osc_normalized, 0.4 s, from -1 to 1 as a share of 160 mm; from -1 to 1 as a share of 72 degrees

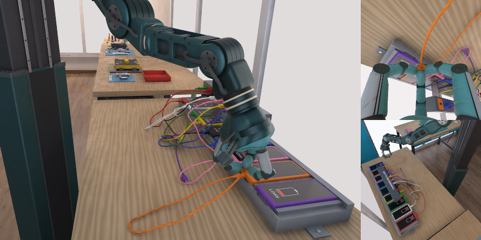R 624 -192 114, 10 34 -93, -71 69 18, 7, tips 0 -17 137, 15 9 137, 1 -1 130. Base. Camera 631 -717 412, -27 89 -36, 95 30 4

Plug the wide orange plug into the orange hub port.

[-0.066, 0.058, 0.052, 0.007, 0.000, -0.065, 1.00, 0.000, 0.003, -0.003, -0.006, -0.003, -0.006, 0.004, -0.003, -0.007, 0.000, 0.000, 0.000]
